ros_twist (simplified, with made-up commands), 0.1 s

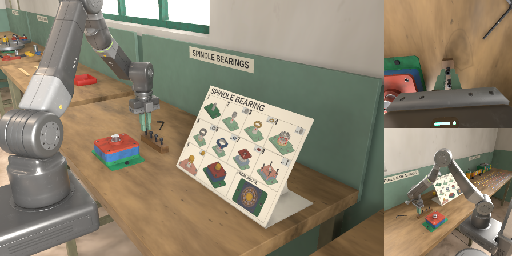R 519 276 59, 0 0 -100, 100 2 0, 12. Base. Camera -71 -929 576, 52 77 -37, 83 -56 -2

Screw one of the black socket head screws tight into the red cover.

twist: {linear: {x: -0.007, y: -0.005, z: 0.084}, angular: {x: 0.00, y: 0.00, z: 0.00}}
gripper: {position: 0.000}
cmd_vel: {linear: {x: 0.000, y: 0.000}, angular: {z: 0.00}}
